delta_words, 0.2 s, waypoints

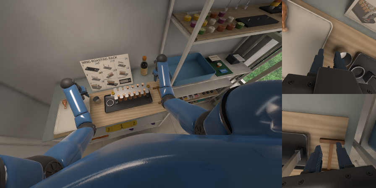R 151 691 560, 0 100 0, 87 0 50, 36. L -469 701 380, -5 99 13, 88 -2 48, 28. Base. Head -14 60. Camera 824, 0 87 50, 100 0 0

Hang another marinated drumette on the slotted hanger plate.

R right 0 L left 62 down 21 near 14 tipnear 3 ccw 2 tipright 1
